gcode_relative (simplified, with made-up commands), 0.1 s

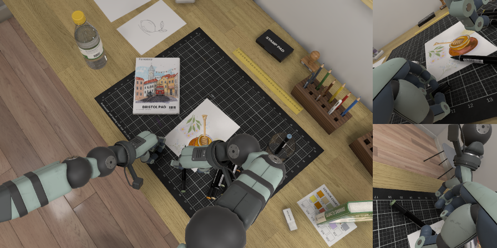R 488 -345 62, 0 8 -100, 19 98 8, 21, tips 13 16 91, 14 62 91, 5 37 63, -8 34 56. L 550 -260 11, -5 -33 -94, -82 55 -15, 1, tips 15 -28 90, 17 -47 91, 5 -37 53, -9 -35 48. Camera 252 -327 945, 38 -1 -93, -3 -100 0

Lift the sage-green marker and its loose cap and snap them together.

T1 G91 G1 X0.3 Y2.3 Z-3.6 A0.0 B0.0 C2.6 S21.1
T2 G91 G1 X1.0 Y6.1 Z9.1 A-0.5 B-0.5 C-2.8 S0.0
T2 M100 (thumb) 0.0 2.0 1.1
T2 M100 (index) 0.1 -2.0 1.0
